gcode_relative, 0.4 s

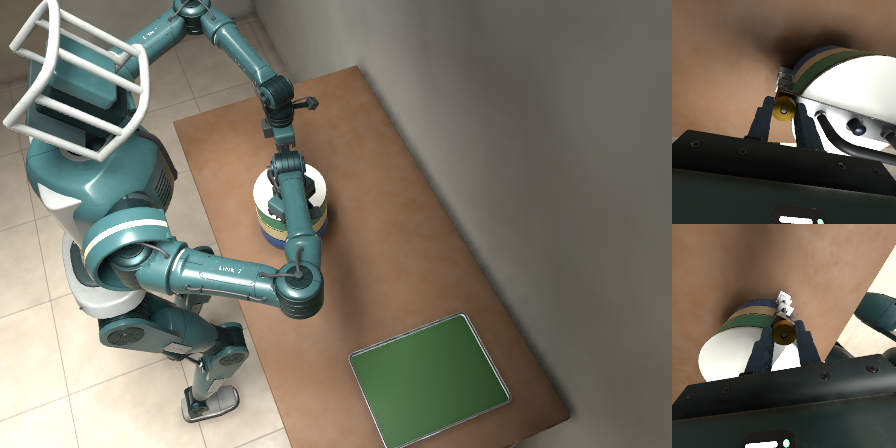R 385 -117 173, 0 0 -100, -87 -49 0, 27. L 434 89 173, -1 0 -100, -15 -99 1, 27. Base. Camera 184 -908 1435, 19 50 -85, 93 -38 -1

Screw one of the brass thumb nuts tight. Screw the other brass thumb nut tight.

T1 G91 G1 X0.0 Y-0.1 Z1.0 A0.4 B0.3 C-6.4 S22.3
T2 G91 G1 X0.2 Y-0.3 Z-0.3 A0.3 B-0.1 C-28.5 S22.3
